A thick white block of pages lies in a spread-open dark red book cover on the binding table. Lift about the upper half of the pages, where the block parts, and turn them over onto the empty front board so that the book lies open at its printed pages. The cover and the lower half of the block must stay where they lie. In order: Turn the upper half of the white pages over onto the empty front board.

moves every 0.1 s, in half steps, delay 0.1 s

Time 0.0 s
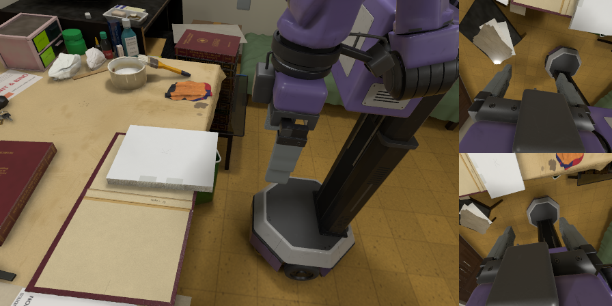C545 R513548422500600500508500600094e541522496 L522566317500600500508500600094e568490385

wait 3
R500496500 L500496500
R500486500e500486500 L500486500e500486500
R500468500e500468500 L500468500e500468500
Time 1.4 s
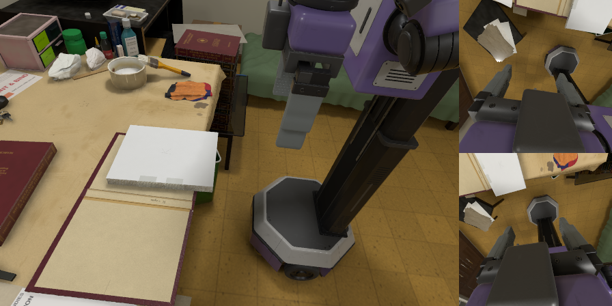C545 R513531422500600500508500600094e542506496 L522549317500600500508500600094e569475385

hold
hold
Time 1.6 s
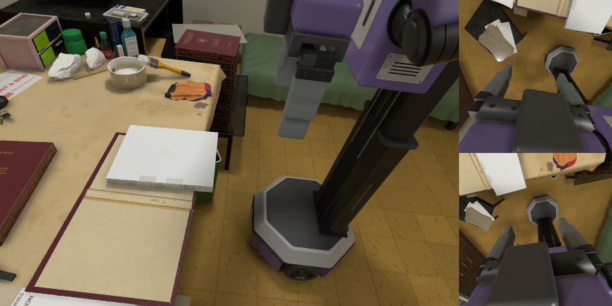C545 R513528422500600500507500600094e541502496 L522545317500600500508500600094e568471385

hold
hold
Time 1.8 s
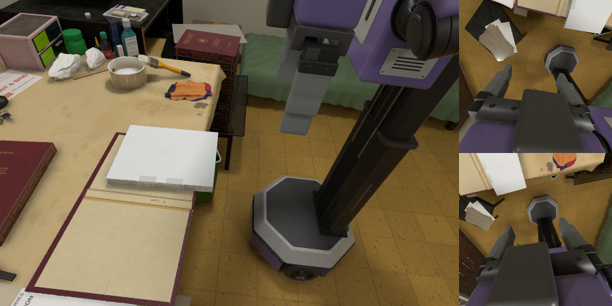C545 R513527422500600500508500600094e541501496 L522544317500600500508500600094e568469385

hold
hold
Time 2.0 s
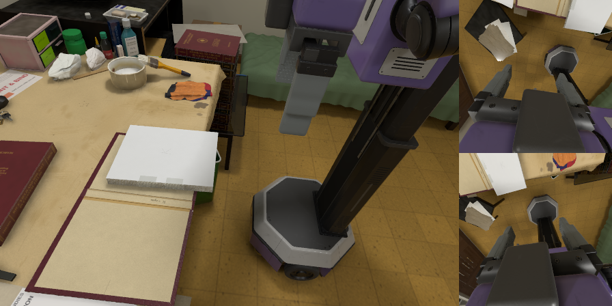C545 R512527422500600500508500600094e541501496 L522545317500600500508500600094e568469385

L488512515497504508500
L474528531496508516496
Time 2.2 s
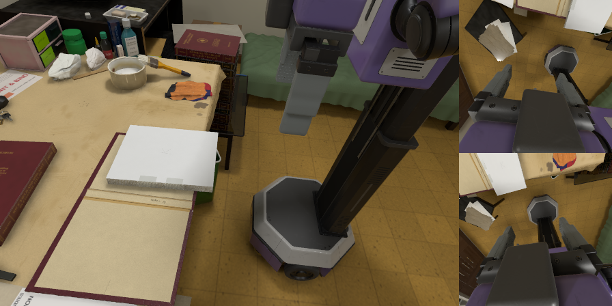C545 R513527422500600500508500600094e541501496 L522544317500600500508500600094e568469385

L453552555493512525500e534494524
R500500502 L441566574490516533497e549486514
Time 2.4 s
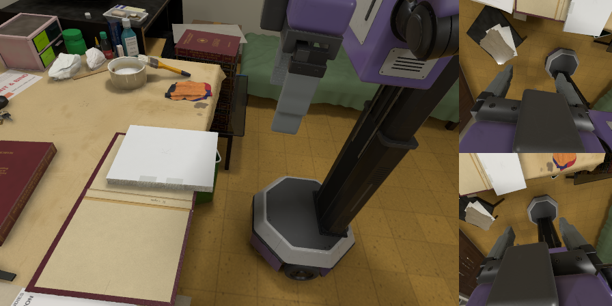C545 R513527422500600500508500600094e541501496 L520547320495600499510502599090e569469386

L434574589488516537500e551486514
L433576595488516537497e545486507
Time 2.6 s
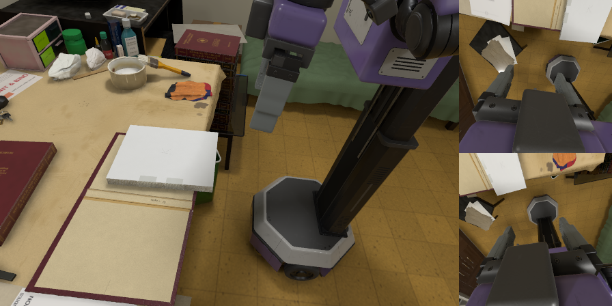C545 R512527422500600500508500600094e541501496 L515553326486599496514506599087e572469388

L433576597486514537500e531494508
L432574599486512535497e518496502
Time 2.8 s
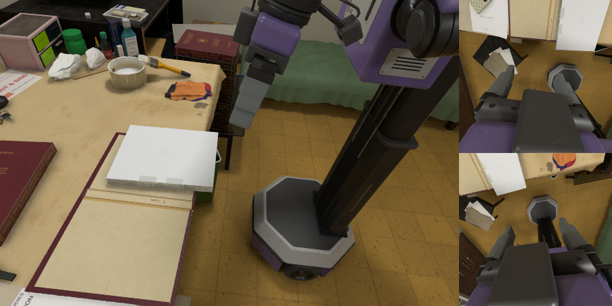C545 R513527422500600500508500600094e541501496 L509559334475597493518511598084e575468389

L436574599486510533500e507496489
L438572602486510533497e492496479
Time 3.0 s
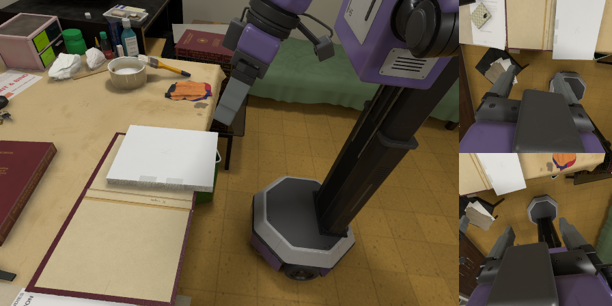C545 R513527422500600500508500600094e541501496 L503566342466593490520517597081e577467390

L440570604486508531500e477498471
L442568606484506530497
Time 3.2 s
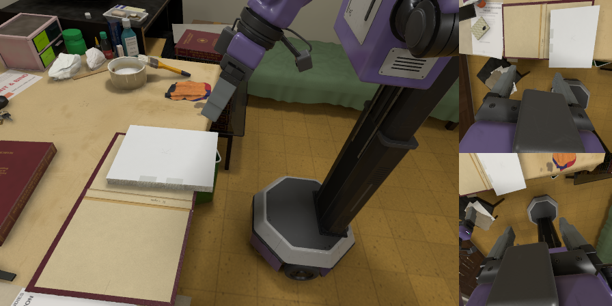C545 R512527423500600500508500600094e541501496 L498572350457590487520523595078e577467389

L444570606483504526500
L446570607483502526497
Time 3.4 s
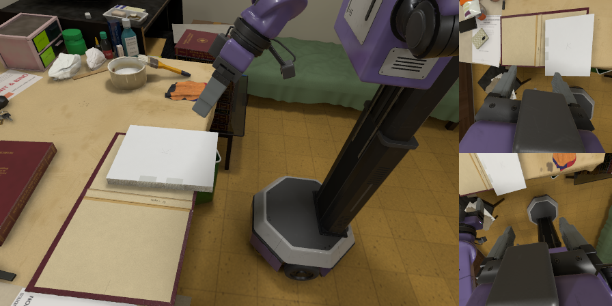C545 R513527422500600500508500600094e541501496 L494578359450585484520529594075e574467387

L445570609483502524500e420542515
L450564605483500522500e419550521
